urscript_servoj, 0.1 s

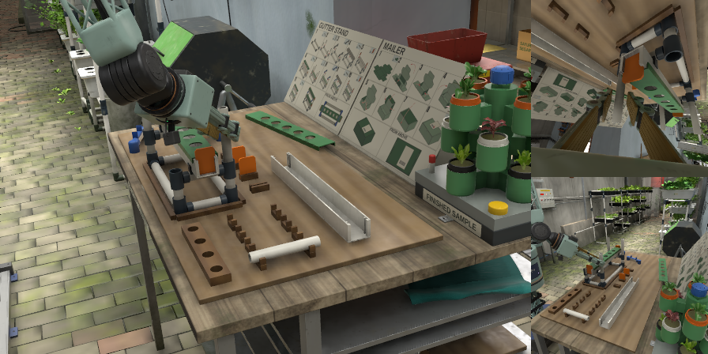R joints 22 37 123 98 50 -156, 806 -43 193, 58 58 -58, -71 71 0, 38. Torso joints 153. Base. Camera 476 -1287 628, 29 87 -39, 93 -35 -7
servoj([0.3897, 0.6407, 2.1521, 1.7031, 0.8648, -2.7173])
rq_move(200)
set_torso([0.153])
set_base([0.000, 0.000, 0.0000])

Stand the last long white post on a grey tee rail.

servoj([0.3905, 0.6407, 2.1525, 1.7034, 0.8670, -2.7179])
